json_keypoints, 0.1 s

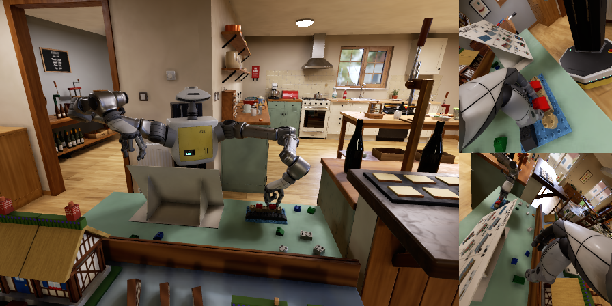R 542 -361 343, 0 0 -100, 71 71 0, 53, tips 13 16 134, 26 85 135, 7 85 135, -11 43 71. L 644 238 50, 0 0 -100, 45 89 0, 14, tips 15 -29 134, 18 -70 135, 7 -49 68, -11 -47 60. Base. Camera 1509 -346 637, -88 36 -30, 38 93 0
{"right": {"points": [541.9, -361.5, 462.5, 516.0, -386.9, 342.4, 567.8, -335.2, 342.6], "thumb": [12.9, 16.0, 133.6], "index": [25.8, 85.5, 135.1], "middle": [6.8, 85.3, 134.6], "ring": [-10.7, 43.2, 71.4]}, "left": {"points": [644.5, 238.0, 170.2, 652.0, 252.7, 50.2, 636.8, 222.7, 50.3], "thumb": [15.1, -29.4, 133.5], "index": [17.5, -70.0, 135.3], "middle": [6.8, -48.6, 67.7], "ring": [-11.1, -46.9, 60.4]}, "base": [0.0, 0.0, 0.000]}

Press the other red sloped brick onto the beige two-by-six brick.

{"right": {"points": [541.5, -361.1, 462.9, 515.7, -386.6, 342.8, 567.5, -334.9, 343.0], "thumb": [13.3, 16.0, 133.7], "index": [25.8, 85.6, 135.2], "middle": [6.8, 85.1, 134.5], "ring": [-10.7, 43.2, 71.5]}, "left": {"points": [645.7, 241.2, 169.6, 650.2, 250.0, 49.5, 640.9, 231.6, 49.6], "thumb": [19.7, -69.8, 114.7], "index": [24.1, -28.4, 113.3], "middle": [6.8, -48.1, 67.5], "ring": [-11.0, -47.0, 60.4]}, "base": [-0.1, -0.1, 0.000]}
